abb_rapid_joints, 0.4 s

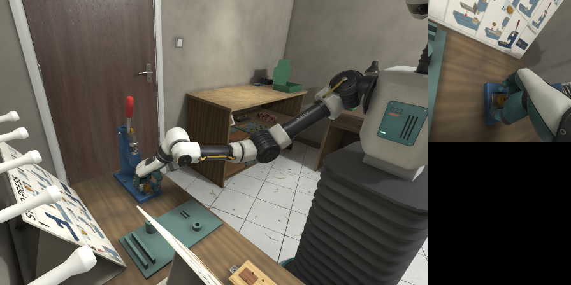R joints 42 25 58 4 -63 11, 610 -512 44, -6 -13 -99, 91 -41 0, 24, tips 14 22 124, 15 77 126, 6 43 74, -10 40 66, -21 39 60. Torso joints 292. Base. Camera 845 147 559, -56 -71 -42, -80 60 7
MoveAbsJ [42.4,24.6,58.2,4.2,-63.4,11.3], vmax, fine, tool0;
g_MoveTo 23.6;
Set_thumb [14.4,21.6,124.0];
Set_index [14.9,77.2,126.0];
Set_middle [5.8,43.1,74.3];
Set_ring [-9.8,40.1,66.3];
Set_little [-21.0,38.7,59.9];
Set_torso [292.2];
Set_base [0.0,0.0,0.0];

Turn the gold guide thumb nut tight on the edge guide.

MoveAbsJ [35.9,29.1,66.4,9.1,-65.6,12.1], vmax, fine, tool0;
g_MoveTo 21.0;
Set_thumb [14.5,21.5,124.0];
Set_index [14.9,72.3,125.0];
Set_middle [5.7,43.1,74.5];
Set_ring [-9.9,40.2,65.7];
Set_little [-20.7,38.6,59.9];
Set_base [0.0,0.1,0.0];
